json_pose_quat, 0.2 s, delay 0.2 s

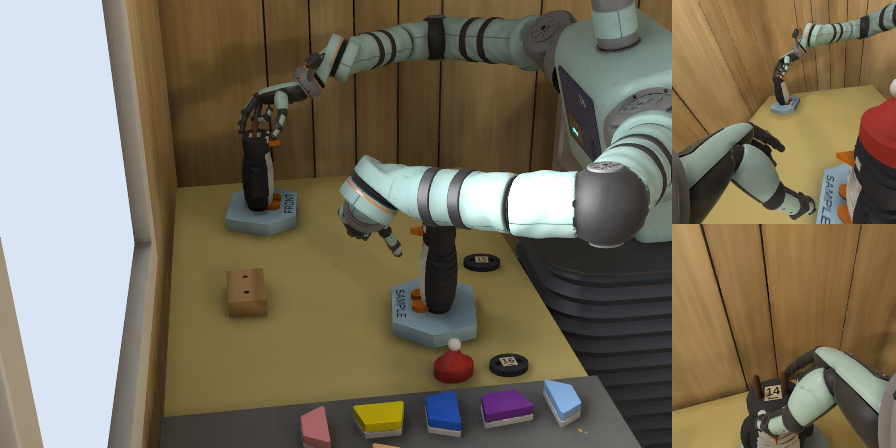R 659 -220 170, 40 63 -67, 84 -54 -1, 36, tips 13 6 104, 13 72 105, 6 38 52. L 490 198 151, -39 -32 -87, -64 77 0, 44, tips 13 0 104, 13 -77 105, 5 -36 62. Base. Camera 625 1424 805, -6 -89 -45, -100 8 -2
{"right": {"position": [0.659, -0.220, 0.170], "rotation": [0.198, -0.803, -0.436, -0.356], "gripper": 0.036, "thumb": [0.013, 0.006, 0.104], "index": [0.013, 0.072, 0.105], "middle": [0.006, 0.038, 0.052]}, "left": {"position": [0.490, 0.198, 0.151], "rotation": [0.243, 0.328, -0.909, 0.087], "gripper": 0.044, "thumb": [0.013, 0.000, 0.104], "index": [0.013, -0.077, 0.105], "middle": [0.005, -0.036, 0.062]}, "base": [0.000, 0.000, 0.000]}

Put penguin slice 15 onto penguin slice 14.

{"right": {"position": [0.625, -0.252, 0.199], "rotation": [0.201, -0.795, -0.457, -0.346], "gripper": 0.047, "thumb": [0.013, -0.002, 0.104], "index": [0.013, 0.080, 0.105], "middle": [0.006, 0.036, 0.061]}, "left": {"position": [0.489, 0.197, 0.152], "thumb": [0.013, -0.001, 0.104], "index": [0.013, -0.078, 0.105]}}
